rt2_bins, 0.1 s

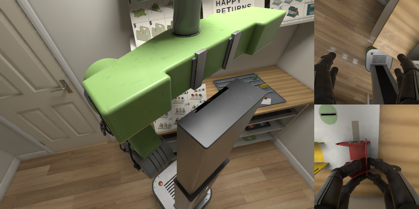R 627 -204 60, 0 1 -100, 40 91 1, 0, tips 18 -6 146, 18 7 146, -18 5 146, -18 -6 146. L 404 219 219, 0 0 -100, 0 -100 0, 126, tips 18 74 147, 18 -74 147, -18 -74 147, -18 74 147. Base. Camera -213 259 932, 59 -36 -73, -61 -79 -10

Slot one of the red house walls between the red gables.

0 128 128 126 128 128 128 255 128 128 128 128 128 128 128 128 128 128 128 128 128 128 128 128 128 128 0 128 128 128 128 128 128 128 128 128 128 128 128 128 128 128
